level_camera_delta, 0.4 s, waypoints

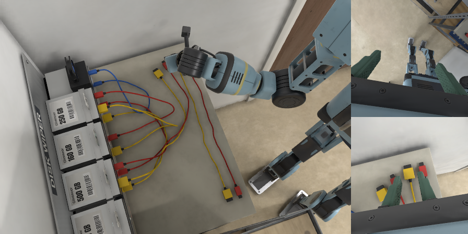R 7 982 584, -18 81 56, 95 0 31, 33. L 472 645 -75, 0 100 0, -66 0 75, 110. Camera 1030, 0 93 36, 100 0 0

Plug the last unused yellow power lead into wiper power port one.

R491532514500499500498
